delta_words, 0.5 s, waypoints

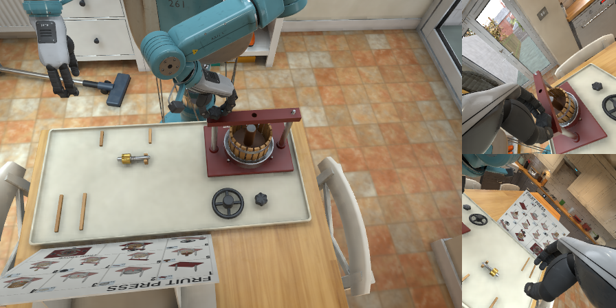R -306 570 481, 0 100 0, 9 0 -100, 39, tips 15 20 124, 22 74 126, 4 73 125. L 6 650 472, 0 100 0, -94 0 -33, 30, tips 15 -23 125, 21 -67 126, 4 -68 126. Base. Camera 860, 6 88 48, 100 -6 0

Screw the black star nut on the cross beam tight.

R right 0 tipaway 0 open 1t500499500i500500500m500500500 L right 0 cw 2 close 18t502478494i499516496m500508498 B500500500
